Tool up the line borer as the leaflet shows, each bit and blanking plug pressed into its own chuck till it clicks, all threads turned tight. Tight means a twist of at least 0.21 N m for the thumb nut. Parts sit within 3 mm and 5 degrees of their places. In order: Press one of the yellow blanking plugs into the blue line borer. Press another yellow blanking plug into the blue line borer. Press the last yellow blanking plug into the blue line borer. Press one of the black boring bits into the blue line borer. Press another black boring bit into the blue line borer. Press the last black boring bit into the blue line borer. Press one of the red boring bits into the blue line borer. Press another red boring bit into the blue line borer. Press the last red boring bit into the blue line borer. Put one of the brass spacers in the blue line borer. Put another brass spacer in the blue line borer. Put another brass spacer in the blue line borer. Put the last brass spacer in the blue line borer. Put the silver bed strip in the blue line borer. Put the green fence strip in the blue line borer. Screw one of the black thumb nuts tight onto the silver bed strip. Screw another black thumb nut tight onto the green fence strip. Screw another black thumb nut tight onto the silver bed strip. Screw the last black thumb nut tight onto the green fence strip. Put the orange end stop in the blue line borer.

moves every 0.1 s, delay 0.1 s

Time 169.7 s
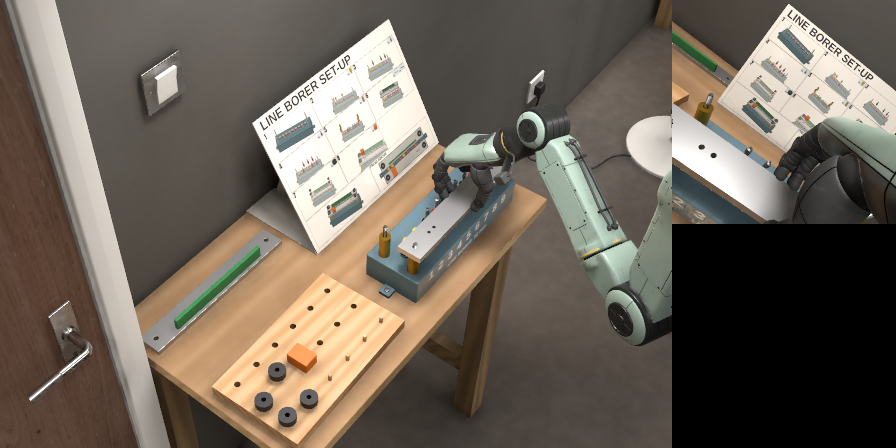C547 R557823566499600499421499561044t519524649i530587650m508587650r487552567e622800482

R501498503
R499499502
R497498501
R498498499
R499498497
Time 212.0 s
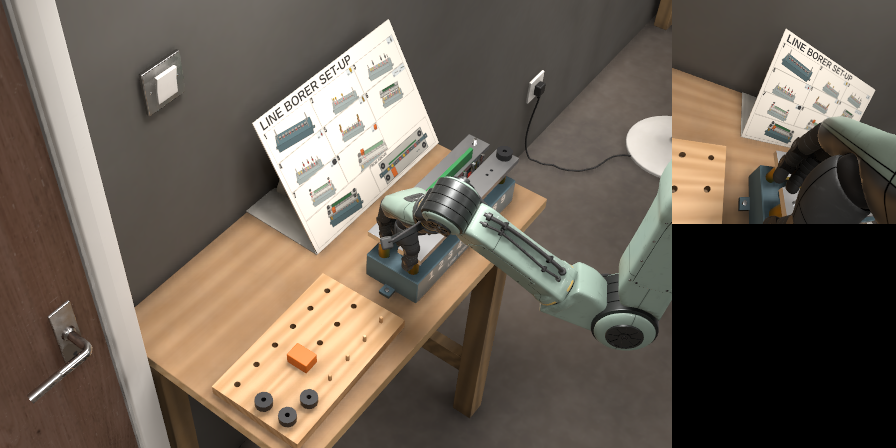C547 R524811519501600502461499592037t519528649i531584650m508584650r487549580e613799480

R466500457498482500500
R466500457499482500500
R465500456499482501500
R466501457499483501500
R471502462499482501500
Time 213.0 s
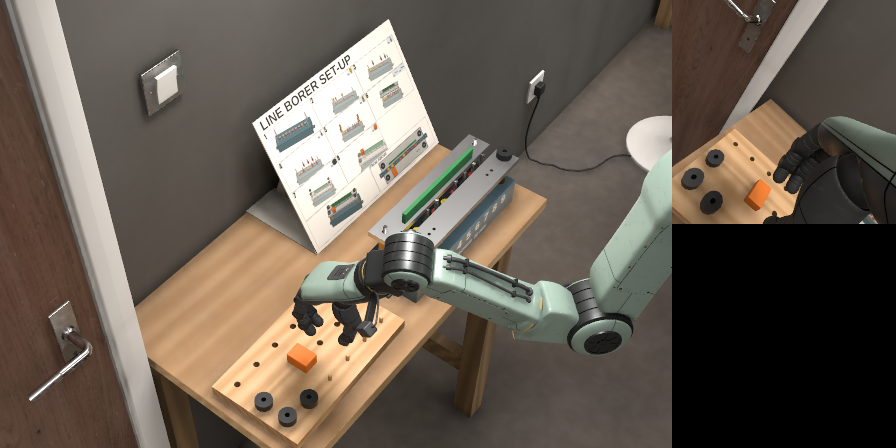C547 R495814479500600501412500548037t519528649i531584650m508584650r487549580e600797475

R482534478
R485544482499500501500
R491548489
R496546495
R499536499
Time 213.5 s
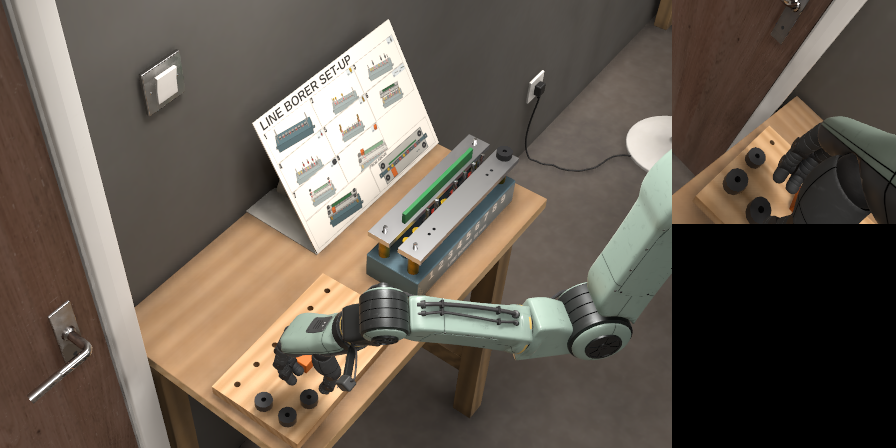C547 R488836469501600501411501546037t519528649i531584650m508584650r487549580e599797473

R500525500
R500513501
hold
hold
R500500500
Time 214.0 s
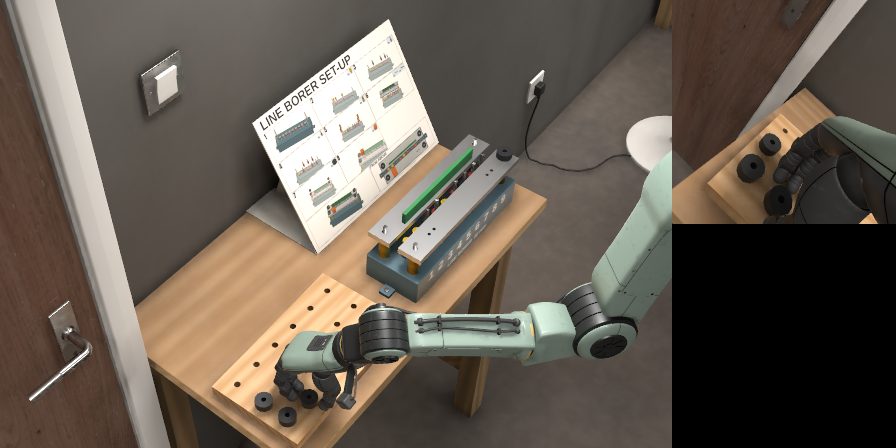C547 R488845469500600500411500546037t519528649i531584650m508584650r487549580e601797474

hold
hold
R500500501
hold
R500500501
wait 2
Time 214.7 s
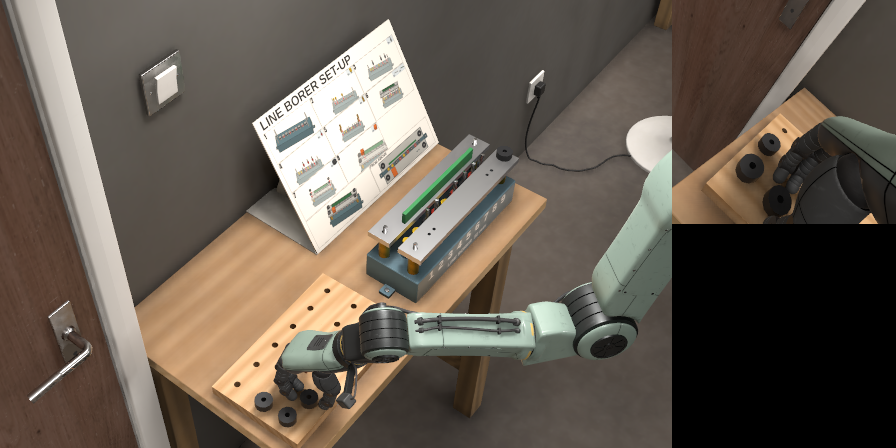C547 R488845469500600500411500547037t519528649i531584650m508584650r487549580e601797474

R500501499t501501500m500498500
R500502499t501504500i500496500m500495500
Rt500505500i500495500m500494500
Rt500505500i500495500m500494500
R500500500t500504500i500495500m500494500
Rt500499500i500495500m500499499
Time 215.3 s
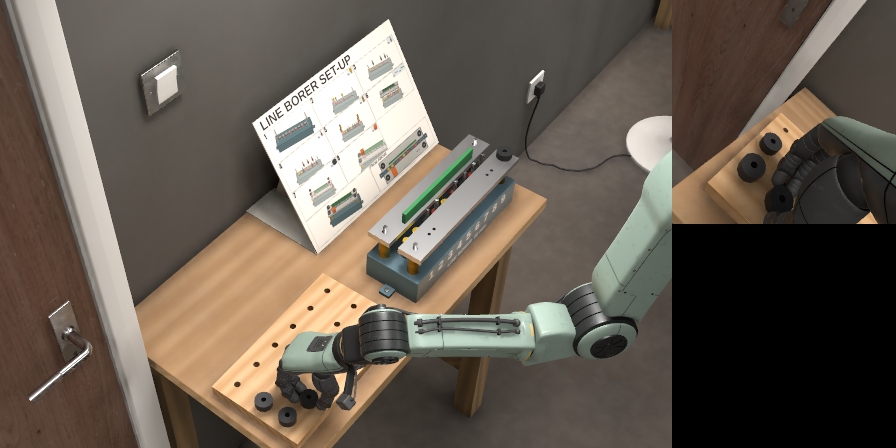C547 R488846469500600500411500546026t520533649i531579650m508578651r487549580e601797474

Rt500499500i500495500
Rt500502500i500499500m500498499
Rt501509498i500499499m500495499r500500499
Rt501514497i499497499m500493499r500500496
R500499500t501511497m500494498
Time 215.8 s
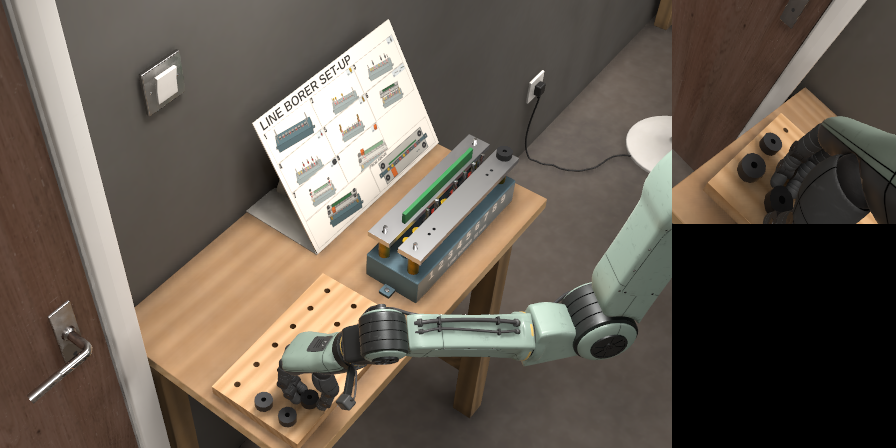C547 R488846469500600500411500546024t520533649i531576650m508576650r487549579e601797474

R500498500t501511498i499495499m500493498r500500496
R500496500t500511497r500500497
R500493500m499493497r500500497
R500485500t500512497r500501497
R501475501r500501497
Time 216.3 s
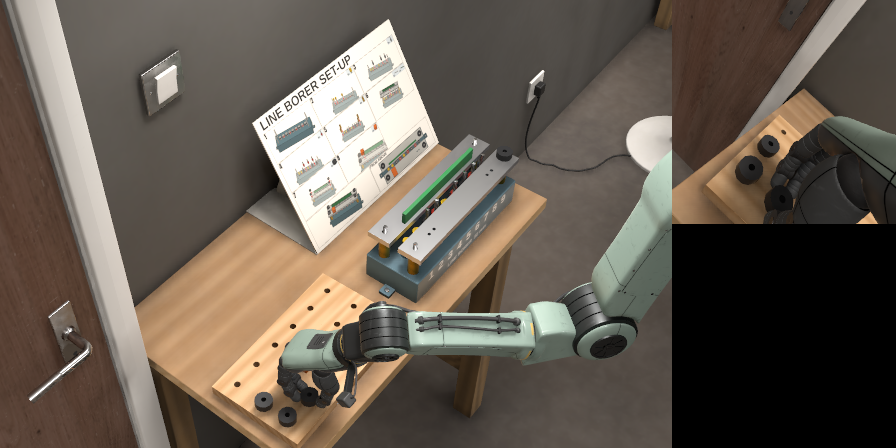C547 R488843469500600500411500547023t520534649i530576650m508576650r487549573e601797474

R503463505t501513497m500493497r500501497
R505454509t501514497i500495498r500501497
R510453517t501515496i499494498m500492497
R515458526501499499500t501516496m500491497r500501498
R520467534501496499500
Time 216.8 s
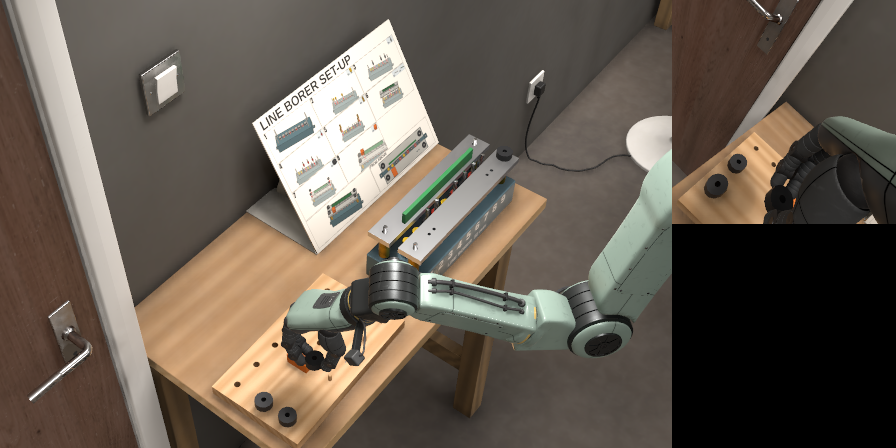C547 R491821475499600500411499546022t520534649i531575650m508576650r487551568e599797474

R524477540500493499500
R527486545500492499500
R528493546500492499500
R527498546500493500500
R527500546500494500500
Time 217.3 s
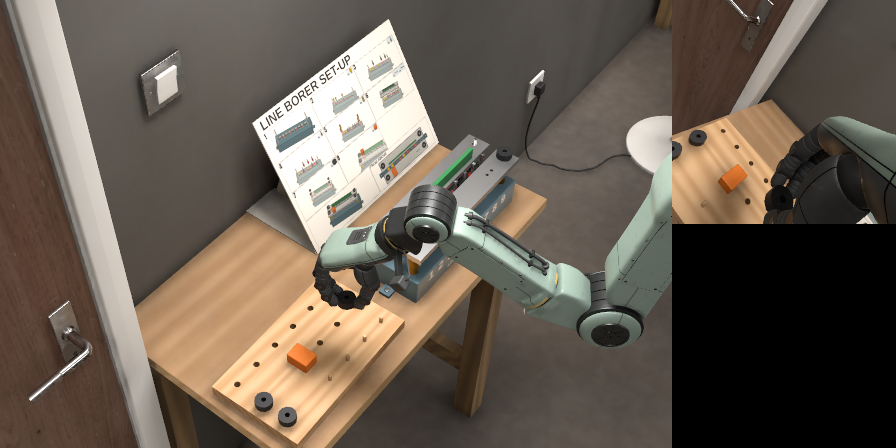C547 R505812498500600500406500534022t520534649i530576650m508576650r487551567e606798480

R527500546501495499500
R527500546501495499500
R528501546500495499500
R528500546500494500500
R527500545501494500500
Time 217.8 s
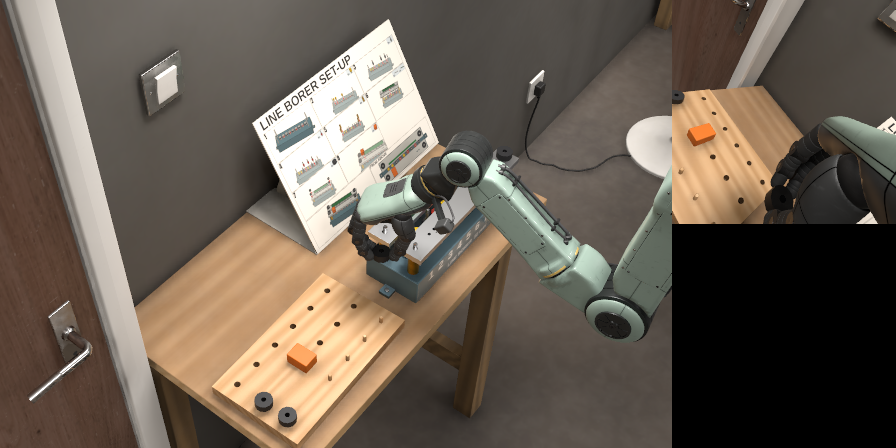C547 R520812525500600500403500523022t520534649i530576650m508576650r487551567e613799484

R527500545501495499500
R527500546501495499500
R527500546500494499500
R527500546500494499500
R527500546501495499500
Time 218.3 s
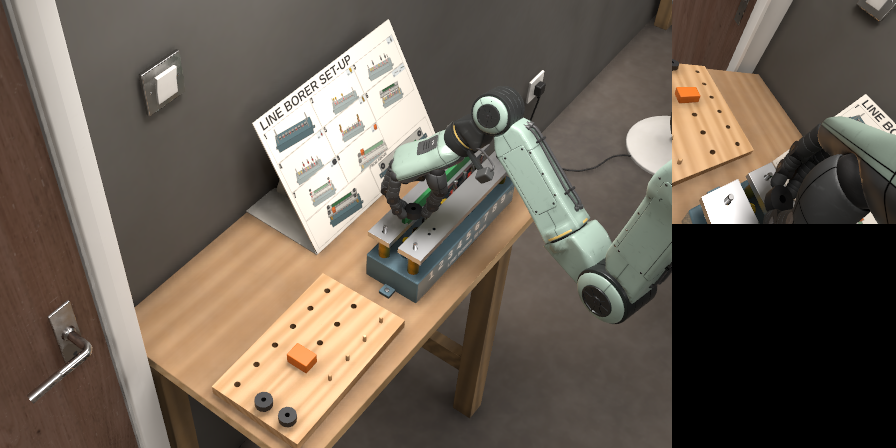C547 R534812550500600500401500511022t520534649i530576650m508576650r487551567e612798492

R527500546501495499500
R527500546500494499500t500515496m499490496
R528500546500494499500
R527500546500495500500
R527499546501495500500
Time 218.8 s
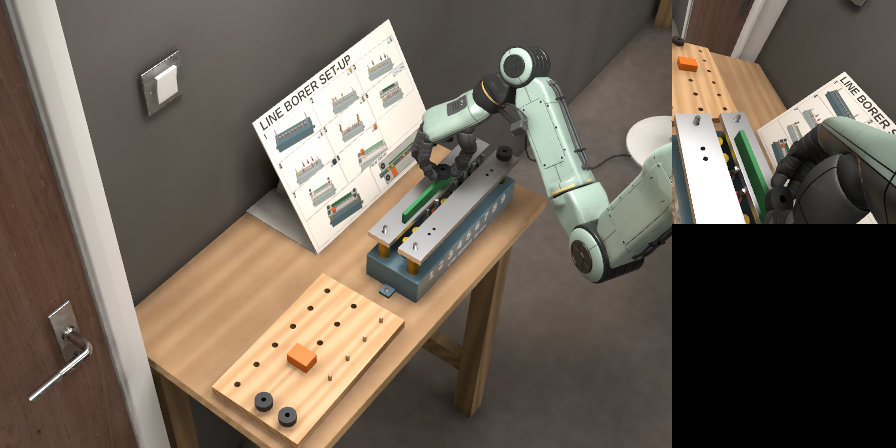C547 R549812576500600500400500500022t520534649i530575650m507576650r487551567e610794509

R527499545501494499500
R527499545501494499500
R526500543500495499500
R521501535500496500500
R516503526501497500500
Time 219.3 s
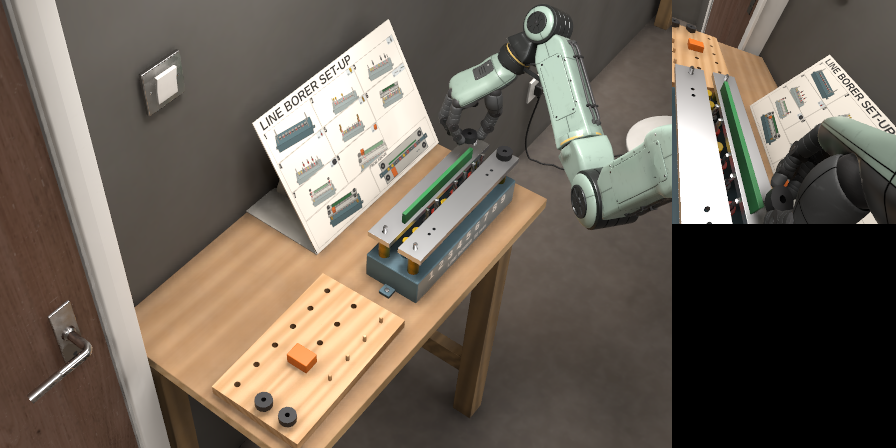C547 R564812601500600500401500489022t520534649i530575650m507576650r487551567e611785529

R508508514
R502511505
R500507500
R500502499
hold
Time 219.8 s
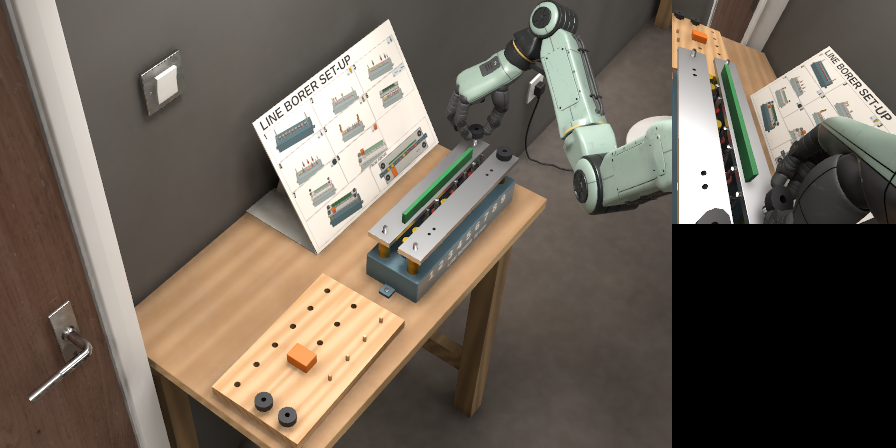C547 R567816607500600500401500487022t520534649i530575650m507576650r487551567e613782535

hold
R500501500
R501501500501499501500
R501503500
R500504500
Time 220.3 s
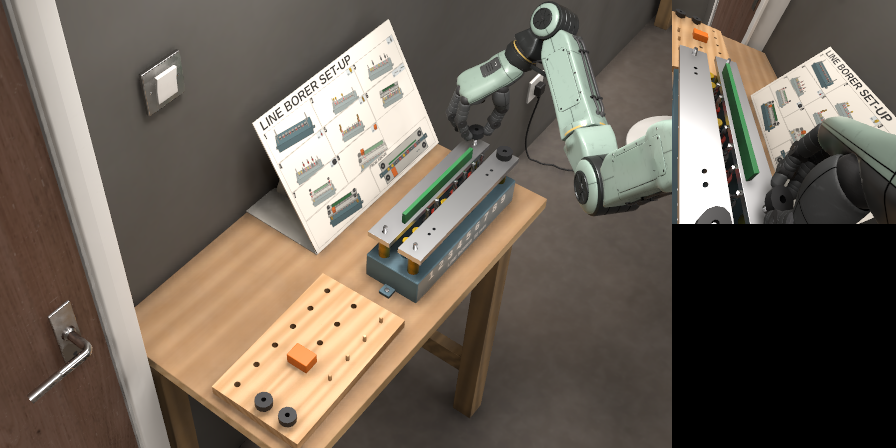C547 R567816607499600501401499487022t520534649i530575650m507576650r487551567e613782534

R500505500
R500505500
R500505500
R500505499
hold
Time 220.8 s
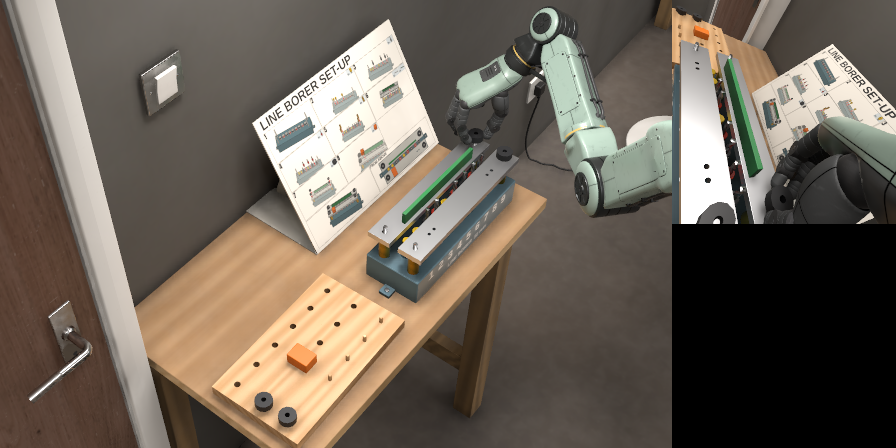C547 R567819607499600501401499487022t520534649i530575650m507576650r487551567e613782534

R500501500
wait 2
R500499500t500507498i500497499m500495498
Rt501500500i500499500m500499500
R500498500t500499500i500501500m500501500
R500498500500500501500
R499498500499500506500t499500500i500501500m500501500
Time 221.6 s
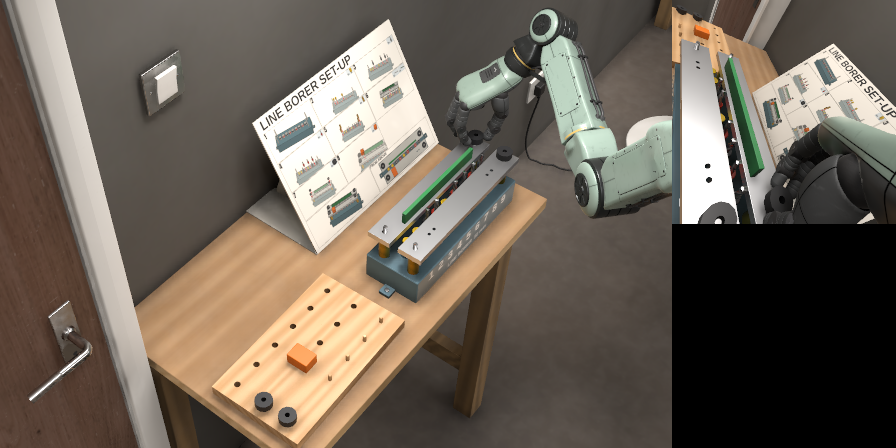C547 R567819607499600501401499487026t520532649i530577650m507577650r487551567e613783533

R498497500498500511500t500499500i500502500m500501500
R498496500498500513500t500497500i500505500m500505500r500500501
R496496498498500513500t500495499i500508500m500508500r500498506
R493498489498500508500r500499506
R489500482m501504500r500499507
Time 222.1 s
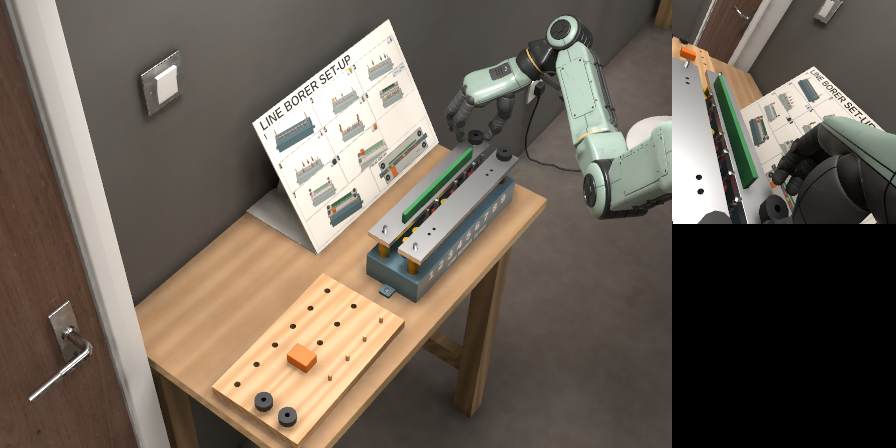C547 R565818606479598498403479487041t519523649i530583650m507583650r487550571e617783533

R483501485r500499506
R477502494t501507499r500499505
R478502506t499509499r500499503
R483501517t497509499
R495500524t493506499r500500501
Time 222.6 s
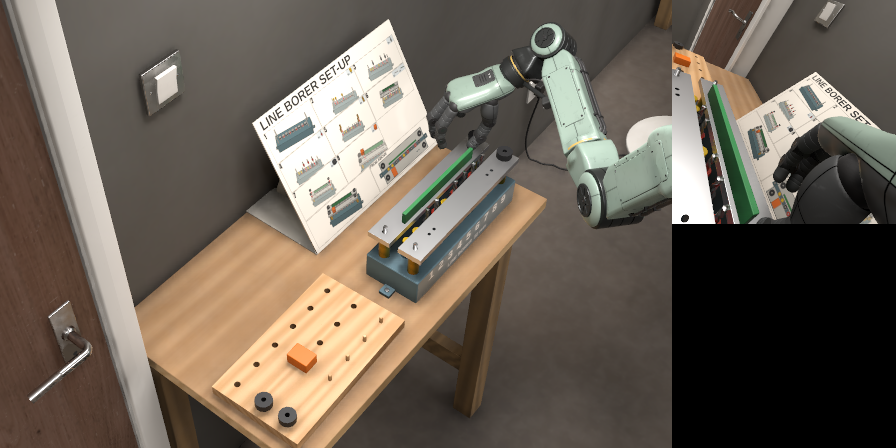C547 R555818602478598497403478487040t526527648i531585650m508586650r487548579e614785530

R507501524t491500500
R517501517t492495501
R523501506t495492501
R523500492t499491502
R516500482t501494501
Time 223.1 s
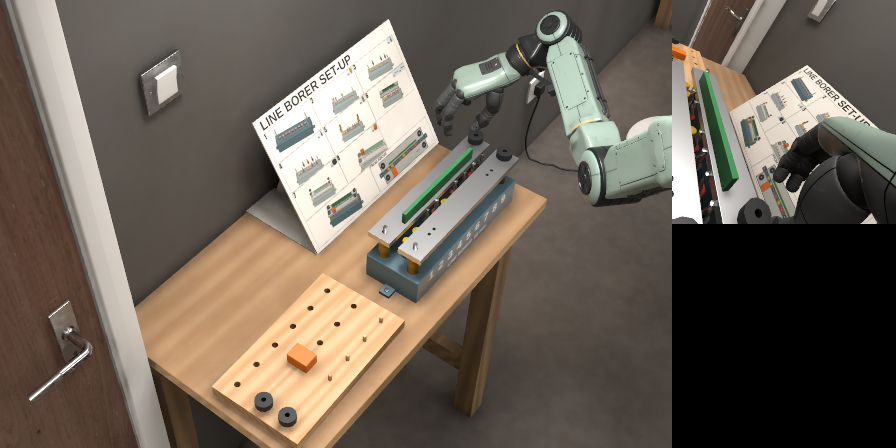C547 R561818611478597497403478487037t514529647i531585650m508586650r487549580e615780537

R504501477t505495501
R493501477t507498501
R483502484t509503501
R476502494500500500500t507507500
R477502506t503510499
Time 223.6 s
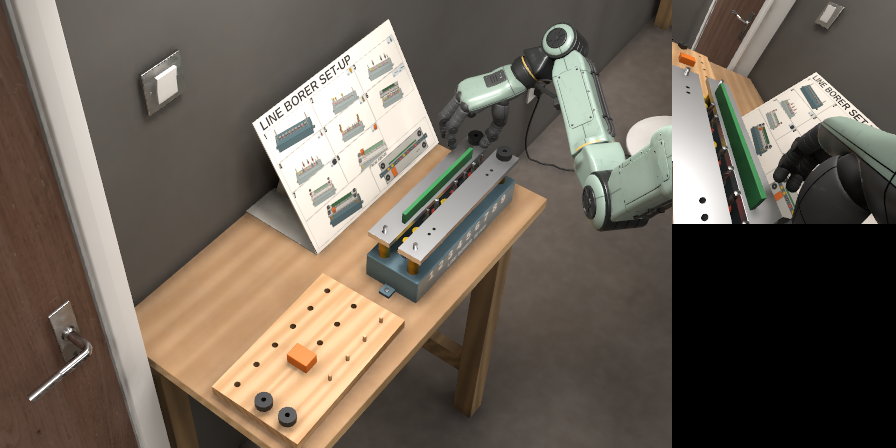C547 R560818601478598497403478487049t521517650i531585650m508586650r487549580e616786529

R482501517t499510499
R495500523t495507499
R507500524t492502500
R517500517t491496501
R523501507t493491501
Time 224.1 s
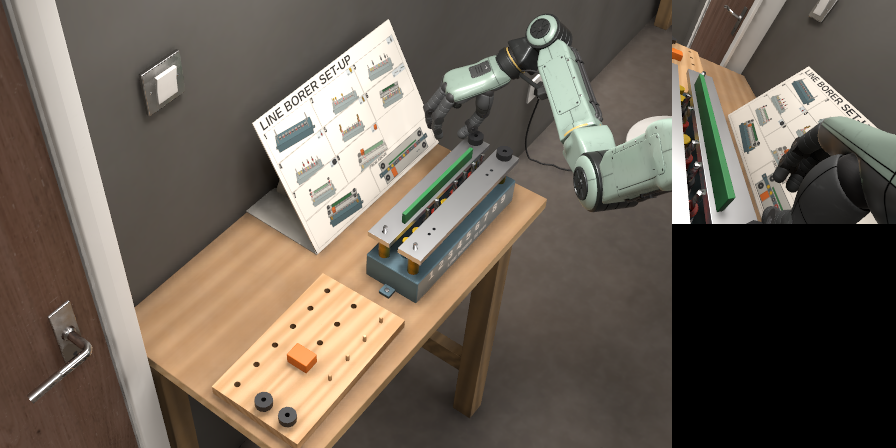C547 R556818610478598497403478487030t522536647i531585650m508586650r487549580e613781536

R523501493t497488502
R517501482t500488502
R505501477t505491501
R493501477t507496501
R483502483t508501500
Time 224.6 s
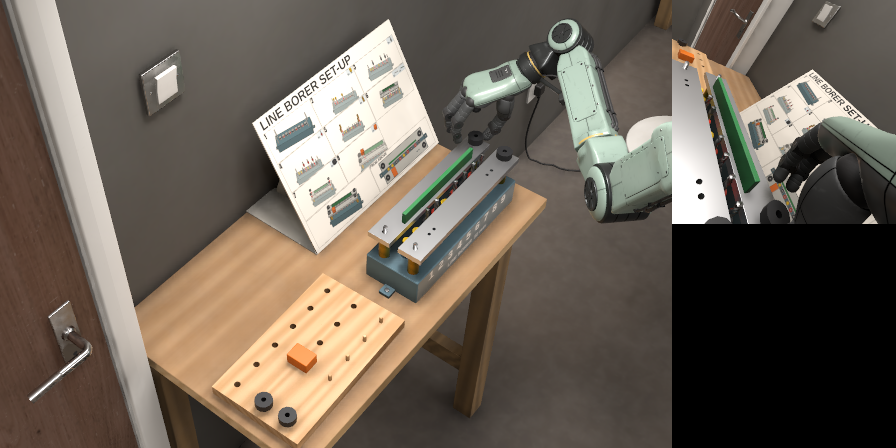C547 R564818604478597498403478487048t514519649i531585650m508586650r487549580e617784532

R476502493t506506500
R477502506t503509499
R483501517t500510499
R495500523t496508499
R506500525t492503500
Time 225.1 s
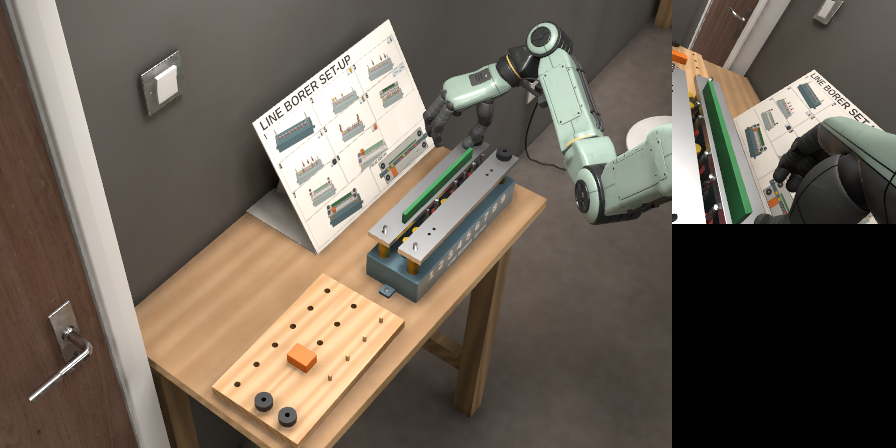C547 R554819604478598497403478487038t528529648i531585650m508586650r487549580e613784531

R517500518t490497501
R524501507t491491501
R523501493t495488502
R517501482t499487502
R505501477t504490501
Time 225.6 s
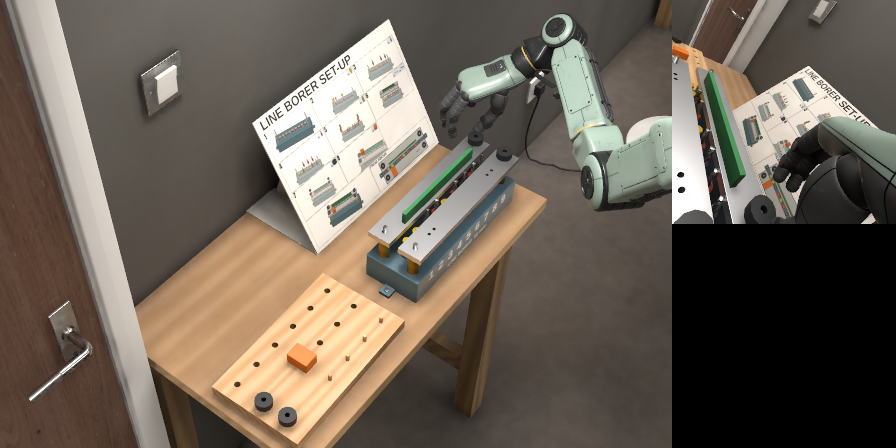C547 R563818609478597498403478487039t512527648i531585650m508586650r487549580e616781536

R493502477t507496501
R483502483t508501500
R476502493t507506500
R477502506t504509500
R482501518t500510499
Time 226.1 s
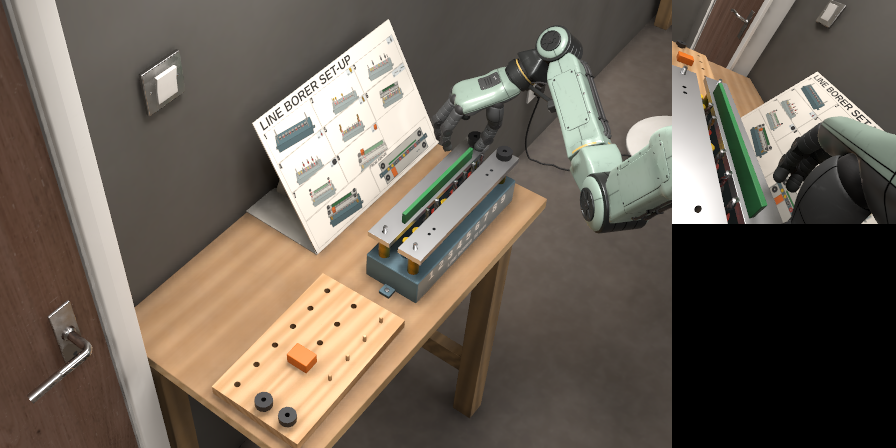C547 R558819601478598498403478487049t524518649i531585650m508586650r487549580e615786528

R494500524t495508499
R506500525
R518500518t490497501
R525501507t492492501
R524501493t496490502
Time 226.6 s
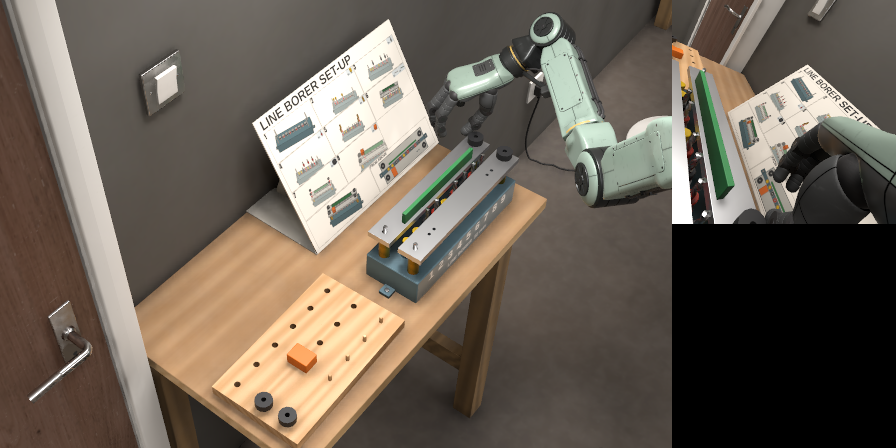C547 R559819611478598498403478487032t518535647i531585650m508586650r487549580e614780537

R518501482t500490501
R505500476t504493501
R493501475t506497501
R482502483t505501500
R475502494t504505500
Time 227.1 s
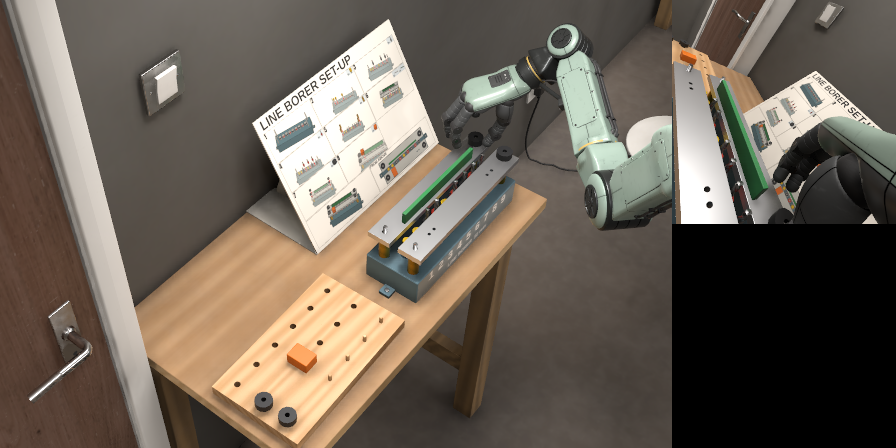C547 R563819601478597498403478487047t518519649i531585650m508586650r487549580e617786529

R476501508t502506499
R482500519t499507499
R495499524t495506499
R507500526t492501500
R519500519t492496501
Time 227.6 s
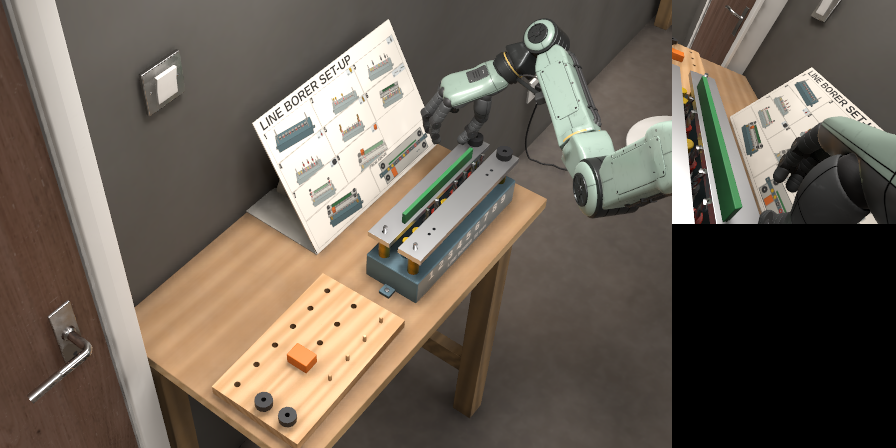C547 R554819607478598497403478487033t524533647i531585650m508586650r487549580e612782534

R526501507t494491501
R524500492t498491501
R517499481t500494501
R505500475t503497501
R493501476t505500500
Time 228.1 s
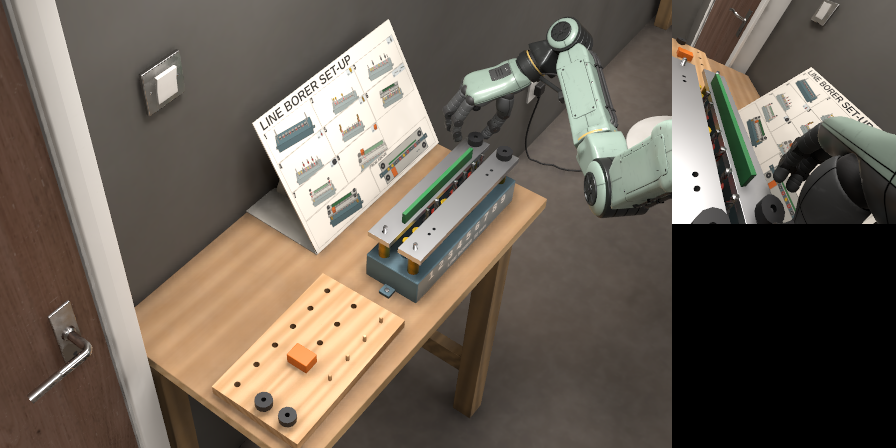C547 R565819606478597498403478487044t515522649i531585650m508586650r487549580e617783534

R482501485
R475501495t503505500
R476501508t501506500
R482500519t499505500
R495499525t495505499
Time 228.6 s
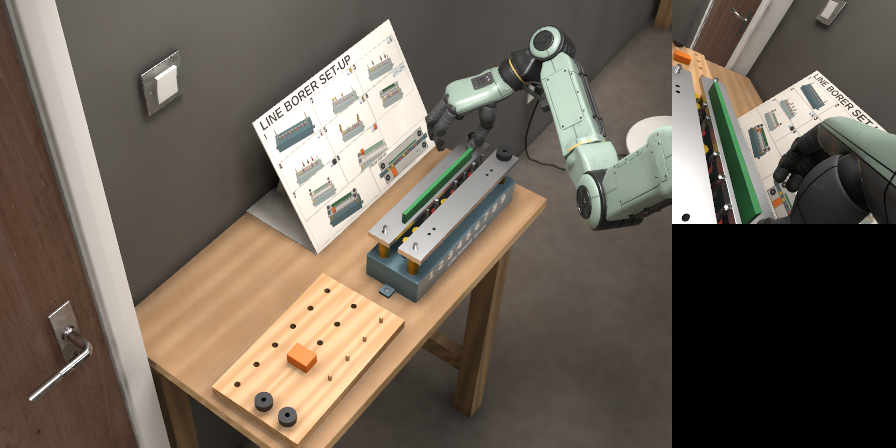C547 R555819602478598497403478487043t527524649i531585650m508586650r487549580e614785529

R508500527t490501499
R520501519t491496500
R526500507t495493501
R528499493t498493501
R525499485t501494501
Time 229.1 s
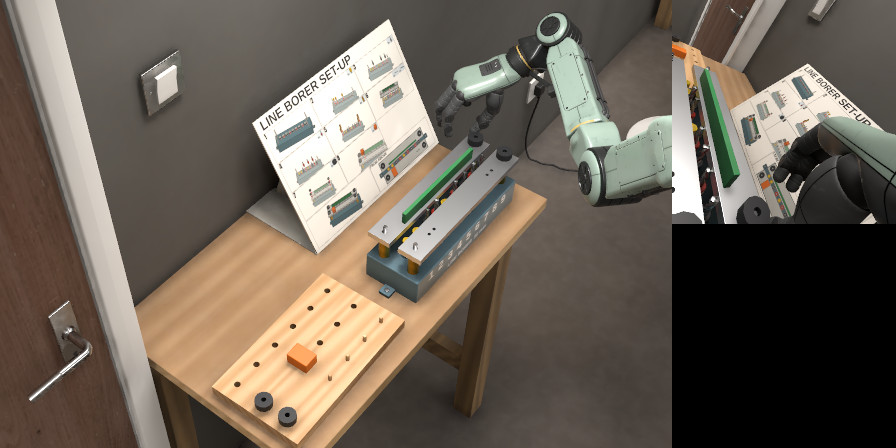C547 R562819611478597497403478487038t516528648i531585650m508586650r487549580e615780537

R515499488t502496500
Rt503501500
R500501501
Rt502503500
R500500500500499499500i500499500m500497500
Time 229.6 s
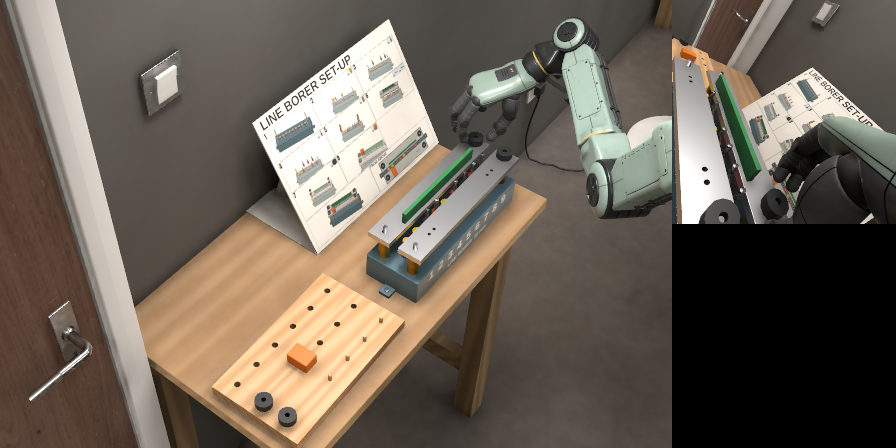C547 R568819607478597498403478487041t518525649i531585650m508586650r487549580e618783533

R499500500501495496500t501505500i500495500m500494499
R497502500502491492500m500494500
R497503501502489491500t500505500i500495500m500494500
R497504501502489491500t500504500i500495500m500495500
R497503500502489490500t500504500i500495500m500494500
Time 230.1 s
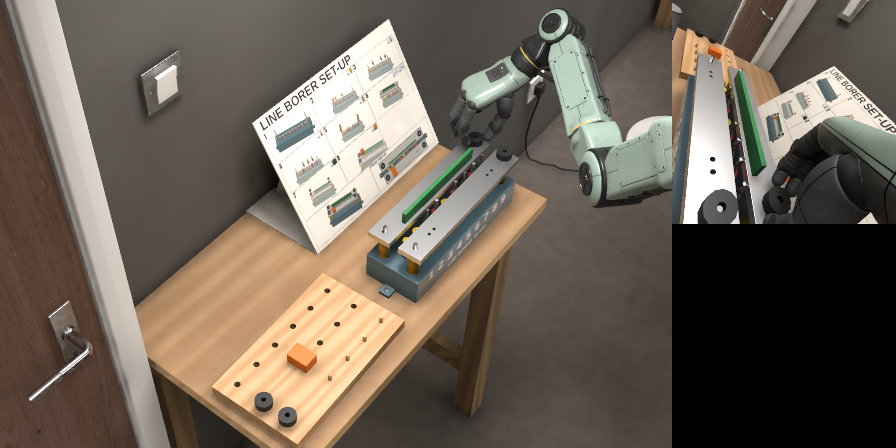C547 R567820607489599498404489473028t519531649i531579650m508578650r487549580e615780537

R498502499502490491500t500504500i500495500m500495500
R499501500501494494500t500499500i500501500m500498500
R500501500t501512497i499494498m500495497r500500499
Rt502524492i498488496m499490495r500500496
R501501500500501500500t502525492i498487496m499490495
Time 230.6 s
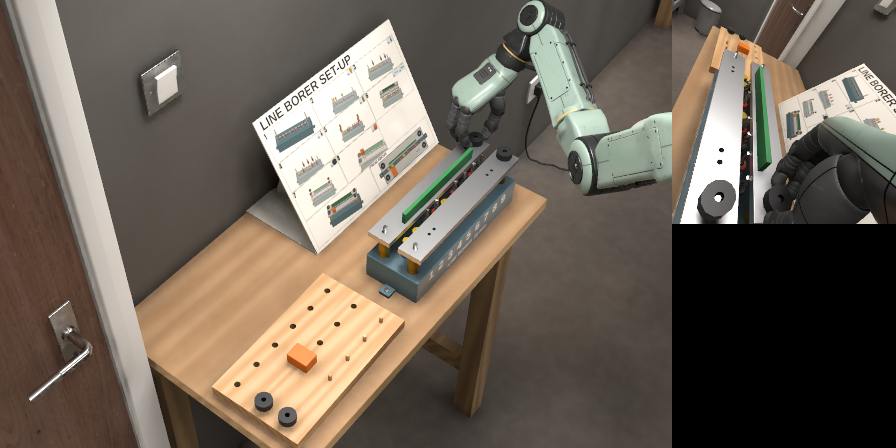C547 R567821607500600500408500462022t520534648i531577650m508574649r487549579e611777541

R500500500500508500500t502522493i499488496m499491496r500500496
R500500500500515500500r500500497
R500500500500518500500t503523493i498488496m500490496r500500497
R500500500500519500500t505523493r500500497
R500500500501519500500t507526492i497487496m500488495r500501497
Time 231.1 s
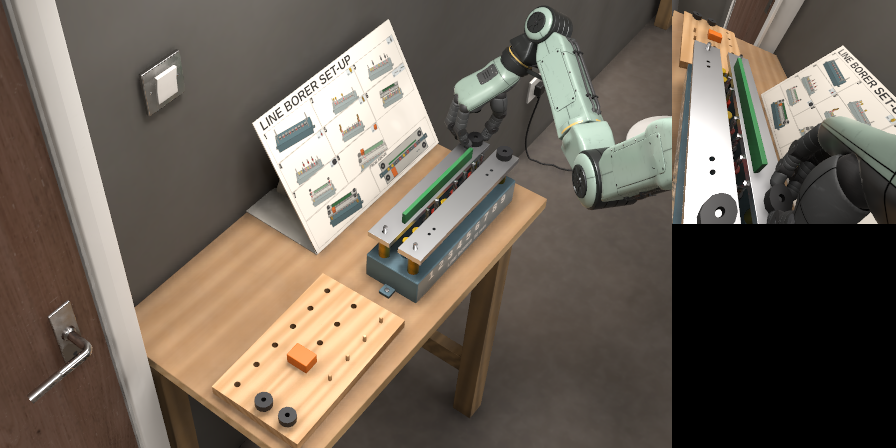C547 R567821607500600499401500483020t517535648i531576649m508574649r487549573e612780536

R500500500501519500500t507529490i498485496m499486494r500501497
R500500500500519500500t508530489i498485495r500501497
R500500500500519500500m499485494
R500500500500519500500r500501498
R500500500500519500500t510531489r500502499
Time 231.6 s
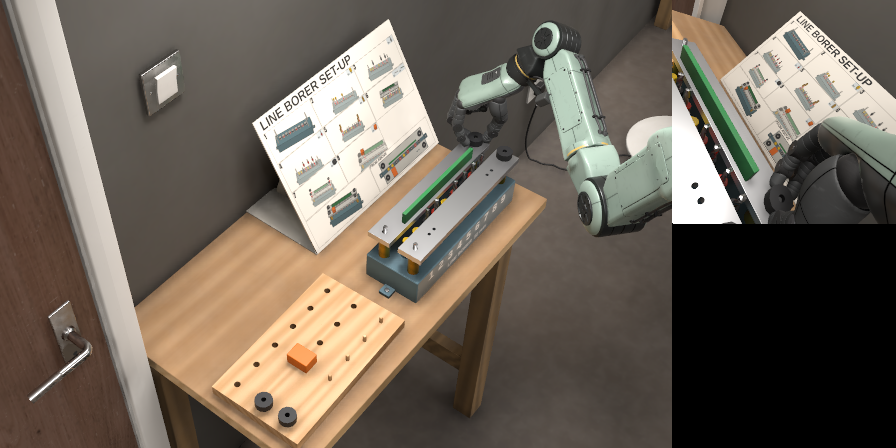C547 R567821607500600499402500520020t515536648i532575649m508574650r487550569e614787527

R500500500501519500500
R500500500501519500500t512531489m498484493
R500500501500519500500
R500500501500520500500
R500500500500520500500t514531489i496486495m500486493
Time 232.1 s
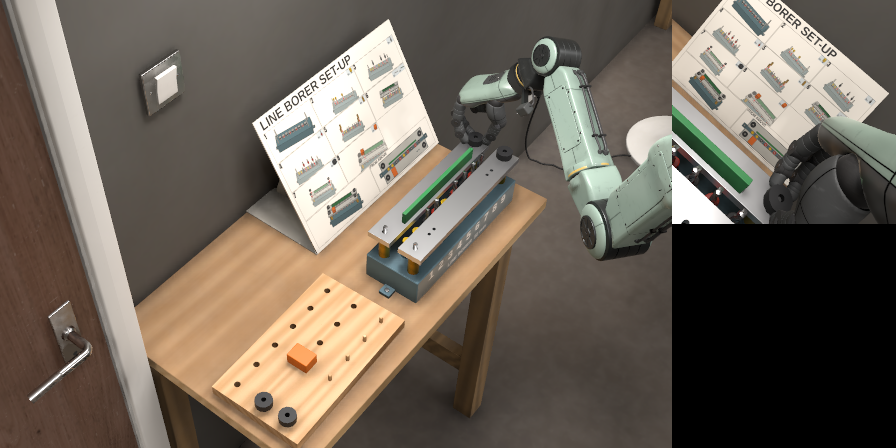C547 R567821608500600499415500553018t514536648i532574649m507571649r487552568e615791518

R500500499500519500500
R499500499500519499500t516531489i496485495m500489495
R499500499501518499500
R499500499501512500500t518531489
Rt519531488i495484494
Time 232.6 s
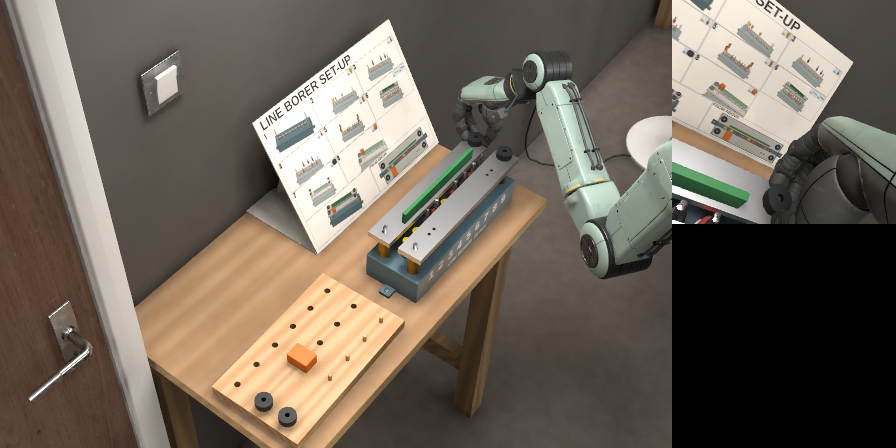C547 R567821607500600500437500578017t512537647i532575649m507571649r487552568e614794511

R499500500
hold
Rt515523492i497487495m500492496
R499499500t506508499i499495499m500497499
Rt500499500i501500500m500501500
Ri500501500
Rt501500500m500501500
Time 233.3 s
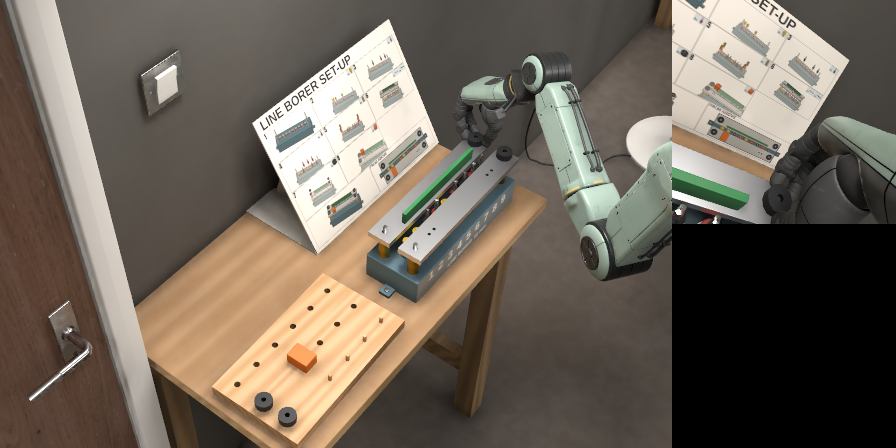C547 R567821608500600500438500579020t512535648i532576650m507572649r487552568e614794510

Rt501500500i499501500m500501500
Rt502498500i500503500m500503500
Rt504494500i500507500m500509500r500499503
Rt507493500i499508500m501512500r500499506
Rt507495501i499504500m501508501r500499506
R500499500t504499501i499500500m501503501r500499506
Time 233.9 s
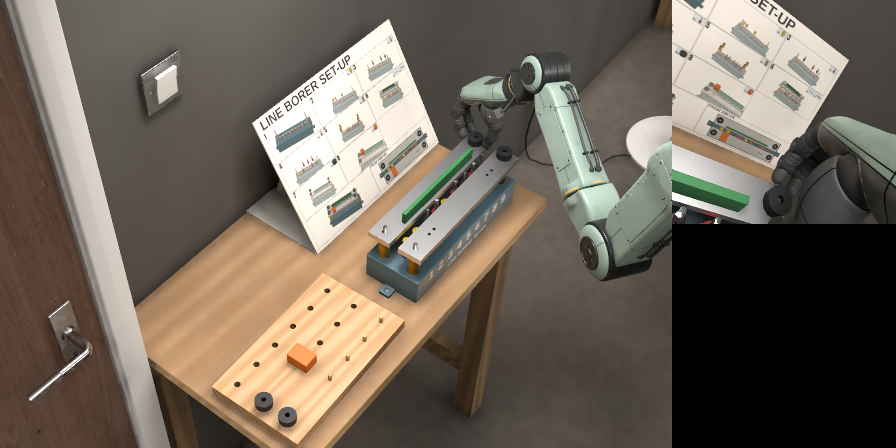C547 R567821607500600500439500579035t515529648i532584650m507581649r487551571e614794510

R500491500r500498505
R500481499r500498505
R495475494
R489474486
R483481477499497500500
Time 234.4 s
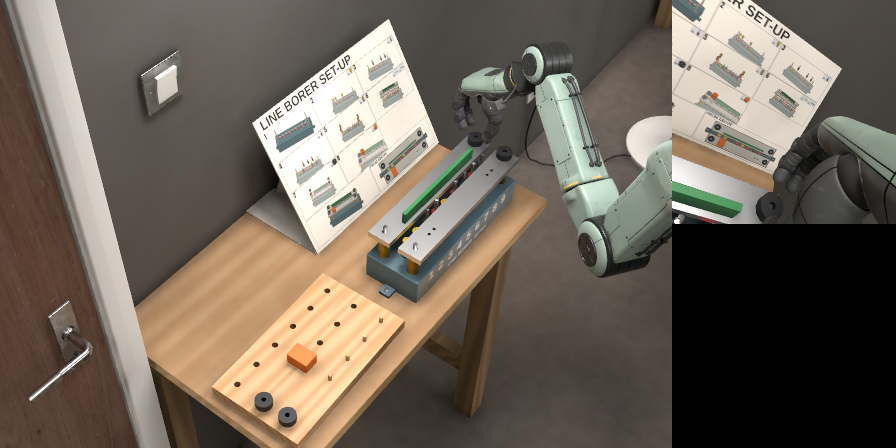C547 R566814606500600500439499579037t519528649i531584650m508584650r487548579e613794511

R478492469499492500500
R473498463500490500500
R470500459500490500500
R468501456499491500500
R467500456499491500500
